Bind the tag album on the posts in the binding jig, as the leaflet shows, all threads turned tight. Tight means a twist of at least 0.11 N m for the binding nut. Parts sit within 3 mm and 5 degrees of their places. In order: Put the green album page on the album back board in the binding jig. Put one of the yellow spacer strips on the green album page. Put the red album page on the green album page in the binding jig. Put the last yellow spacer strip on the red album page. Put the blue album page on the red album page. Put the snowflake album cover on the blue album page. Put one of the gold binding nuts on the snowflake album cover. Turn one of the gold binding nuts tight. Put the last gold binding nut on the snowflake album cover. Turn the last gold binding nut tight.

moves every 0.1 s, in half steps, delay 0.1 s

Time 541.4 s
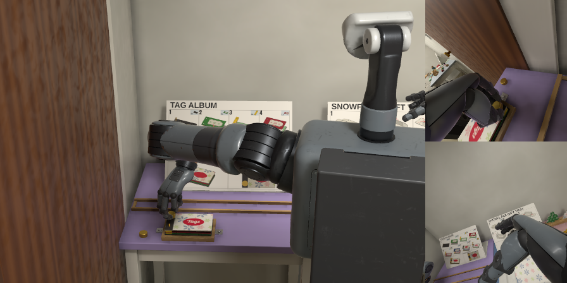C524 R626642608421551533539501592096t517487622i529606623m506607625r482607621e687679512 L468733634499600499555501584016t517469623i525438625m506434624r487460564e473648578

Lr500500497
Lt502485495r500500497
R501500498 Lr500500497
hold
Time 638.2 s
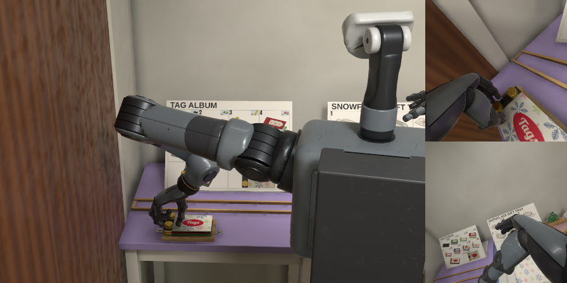C524 R626642607421551533539501592096t517487622i529606623m506607625r482607621e687679511 L468734621499600499598501480029t517476624i526431625m506431625r487460567e459626559

Lt500495500i499507500m500506500
Lt500495499i500502499m500506499
R500500500 Li500505499m500503499
Lt501485496i499509497m500507497r500500497
Lt502477492i499513496m500510495
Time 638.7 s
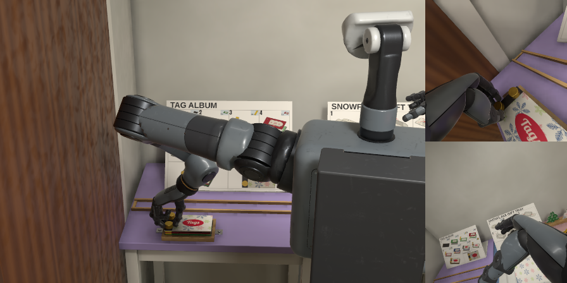C524 R626642607421551533539501592096t517487622i529606623m506607625r482607621e687679511 L467734620499600499598501480019t517471624i525436625m506436625r487460567e459626559

L500500500500504500500t502481494i499511497m500508496r500500497
L500500500500524500500r500500497
L499500497500544500500r500500497
L499500497500534500500r500500497
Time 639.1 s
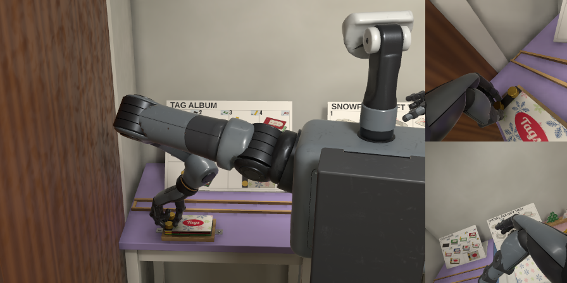C524 R626642608420551533539501592096t517487622i529606623m506607625r482607621e687679511 L468734621499600499595500468016t517469623i525437625m506436624r487460563e458624557

Lt501482494i499511496m500509497r500500497
Lt500479492i499513495m500510496
Lt500477492i499514495m500511496r500499497
L500500500500504500500t500476491i499514495m500511495
